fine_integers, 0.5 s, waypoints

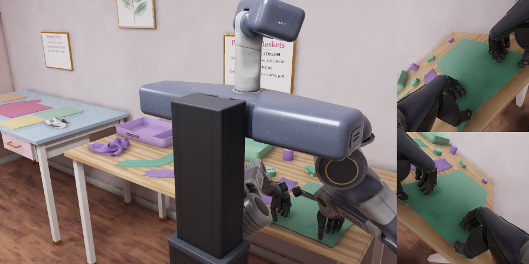R 387 -84 27, -1 7 -100, 99 16 0, 34, tips 15 22 125, 21 71 125, 4 71 125, -12 72 122, -27 74 109. L 389 77 28, -1 -7 -100, -98 19 0, 34, tips 15 -22 125, 21 -71 125, 4 -71 125, -12 -72 122, -27 -74 109. Base. Camera -668 -458 751, 71 62 -32, 65 -76 -2
38728,-8411,2735,-20034,-23464,-758,3405,1513,2217,12461,2100,7140,12540,405,7105,12518,-1244,7213,12175,-2742,7418,10947,38914,7748,2755,19698,-23775,640,3418,1501,-2225,12472,2096,-7137,12512,392,-7149,12516,-1240,-7201,12166,-2748,-7415,10949,0,0,0

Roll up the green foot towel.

38734,-8424,2300,-20061,-23444,-758,3416,1526,2185,12478,2096,7145,12509,407,7121,12523,-1246,7208,12178,-2737,7403,10947,38908,7676,2328,19658,-23812,598,3468,1513,-2195,12477,2093,-7176,12537,397,-7174,12552,-1243,-7196,12169,-2742,-7401,10948,4,-15,-1
